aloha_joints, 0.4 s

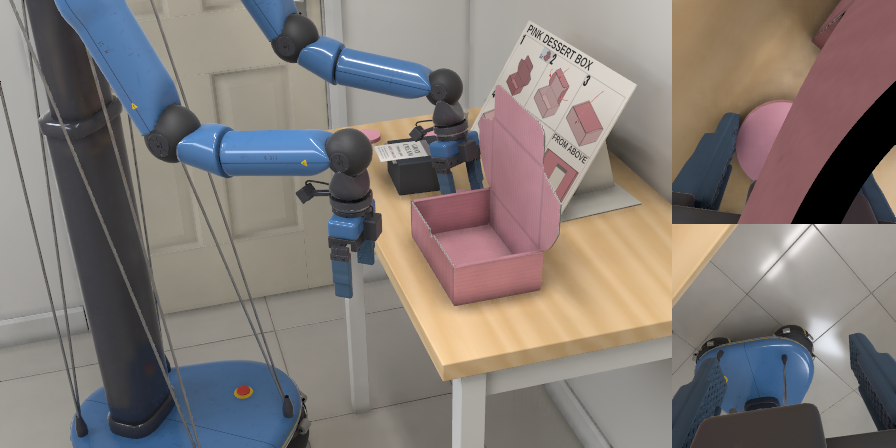R joints 2 20 79 0 -98 -2, 557 -229 93, 0 0 -100, 0 -100 0, 94. L joints 0 26 57 8 -70 -31, 632 192 31, 23 -12 -97, -48 -88 0, 66. Torso joints 832. Base. Camera 1066 -1465 966, -34 79 -50, 93 37 -6
[0.008, 0.447, 0.995, 0.134, -1.214, -0.542, 0.70, 0.028, 0.346, 1.372, 0.000, -1.718, -0.029, 1.00, 0.832, 0.000, 0.000, 0.000]

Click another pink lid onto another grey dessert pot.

[0.165, 0.375, 1.195, 0.175, -1.241, -0.524, 0.59, 0.028, 0.347, 1.369, 0.000, -1.717, -0.028, 1.00, 0.832, 0.000, 0.000, 0.000]
